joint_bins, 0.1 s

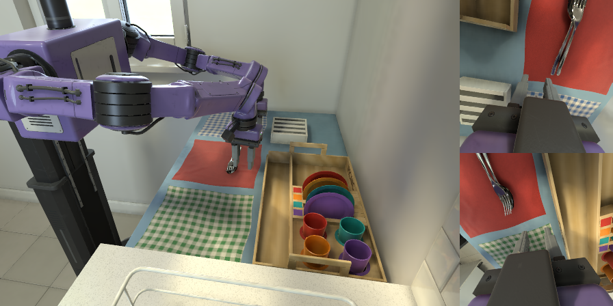R joints 94 14 72 79 -57 -89 9, 527 -16 920, -1 -1 -100, 99 -17 -1, 33. L joints 55 46 119 94 -74 -110 -14, 528 224 894, 0 -8 -100, -100 1 0, 34. Torso joints 791. Base. Camera 621 -717 1405, -16 83 -54, 98 17 -2

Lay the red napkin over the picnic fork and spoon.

124 124 129 121 126 130 119 87 130 126 127 124 126 127 127 95 128 128 128 128
